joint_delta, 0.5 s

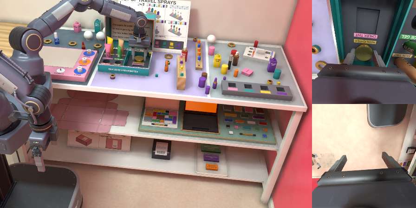R joints -6 6 -23 128 -25 43 1, 310 -309 928, 0 0 -100, 0 100 0, 110. L joints 54 58 34 53 -49 68 70, 504 578 809, 0 0 -100, -100 1 0, 53. Torso joints 512. Base. Camera 693 -1064 1749, -4 79 -61, 100 8 5

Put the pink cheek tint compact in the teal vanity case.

L500498500500501502500515
